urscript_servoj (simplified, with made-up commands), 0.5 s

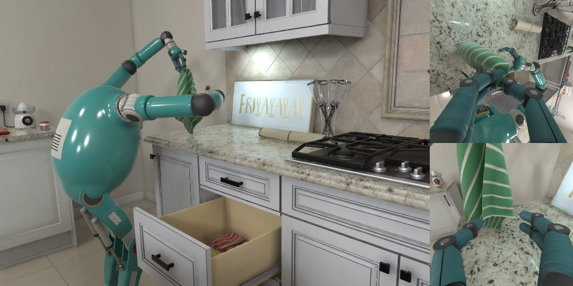R joints 74 86 -46 114 -27 32 -153, 504 -105 1088, 25 94 -24, 97 -25 0, 63, tips 0 -41 146, 12 39 147, -12 40 147. L joints 139 61 -69 76 -49 86 -31, 496 39 1288, 11 -59 -80, -3 -81 59, 0, tips 0 0 143, 12 -3 145, -12 -7 145. Torso joints 421. Base. Camera -569 -1666 1242, 58 79 -19, 80 -60 -3
right: servoj([1.2990, 1.5006, -0.8085, 1.9918, -0.4692, 0.5541, -2.6683])
right: rq_move(127)
right: set_thumb([0.000, -0.041, 0.146])
right: set_index([0.012, 0.039, 0.147])
right: set_middle([-0.012, 0.040, 0.147])
left: servoj([2.4291, 1.0644, -1.2114, 1.3243, -0.8531, 1.5038, -0.5350])
left: rq_move(255)
left: set_thumb([0.000, 0.000, 0.143])
left: set_index([0.012, -0.003, 0.145])
left: set_middle([-0.012, -0.007, 0.145])
set_torso([0.421])
set_base([0.000, 0.000, 0.0000])

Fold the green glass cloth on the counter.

right: rq_move(126)
right: set_index([0.012, 0.040, 0.147])
left: servoj([2.4288, 1.0640, -1.2112, 1.3232, -0.8526, 1.5046, -0.5364])
left: set_thumb([0.000, -0.021, 0.129])
left: set_index([0.012, 0.015, 0.135])
left: set_middle([-0.012, 0.010, 0.136])
